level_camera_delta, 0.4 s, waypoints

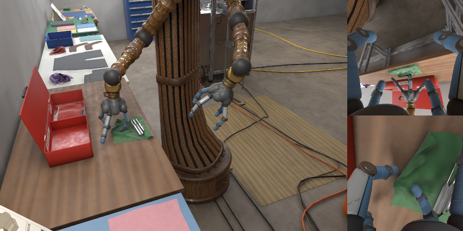R -328 720 1118, -11 99 2, 97 11 -20, 49, tips 0 -34 179, 143 0 161, 0 35 179, -146 0 158. L 132 626 1071, -50 86 9, 47 36 -81, 160, tips 0 89 179, 90 0 179, 0 -90 179, -90 0 179. Base. Camera 1599, -2 51 86, 100 3 0

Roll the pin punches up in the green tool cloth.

R493504525501512503502t500500500i504500496m500500500r499500499 L500500500500500500499t500500500i501500499m500500500r500500499 B500500500
